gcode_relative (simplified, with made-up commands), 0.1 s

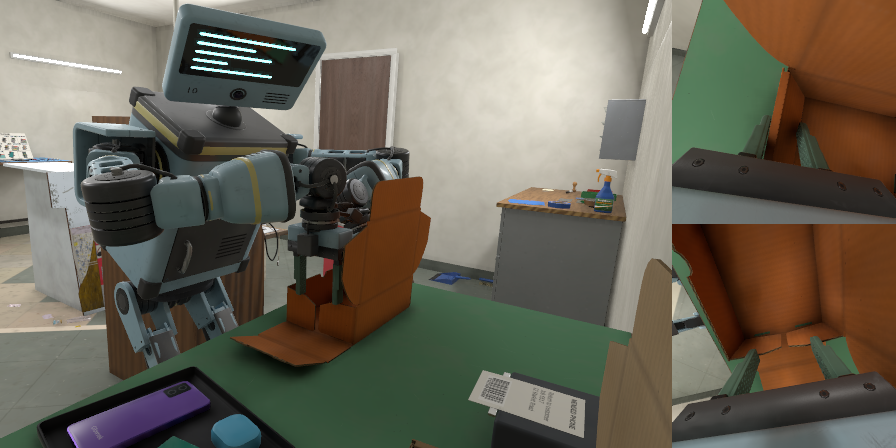R 513 -126 82, 2 0 -100, 100 3 2, 72. L 522 95 46, 50 0 -87, 2 -100 1, 37. Base. Camera 961 -710 358, -57 80 -20, 81 59 4

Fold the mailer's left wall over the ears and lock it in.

T1 G91 G1 X0.0 Y0.0 Z0.0 A0.0 B0.0 C0.0 S72.3
T2 G91 G1 X-0.1 Y-0.7 Z-4.7 A0.0 B0.0 C0.0 S36.6
